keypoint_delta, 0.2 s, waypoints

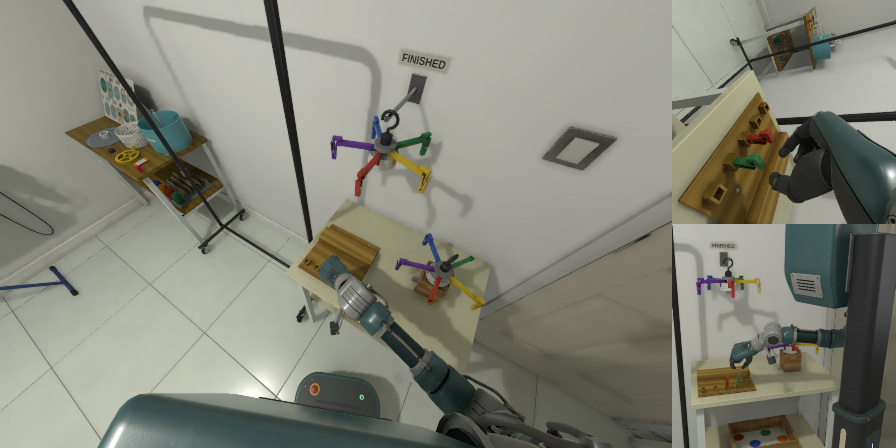R 4 686 319, 26 81 52, -86 -5 51, 11, tips 15 28 125, 15 65 125, 6 43 75, -10 40 66, -22 39 59. Base. Camera 788, 0 80 60, 100 0 0

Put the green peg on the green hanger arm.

R492511497506501494499500500t500500500i500500500m500500500r500500500l500500500 B500500500
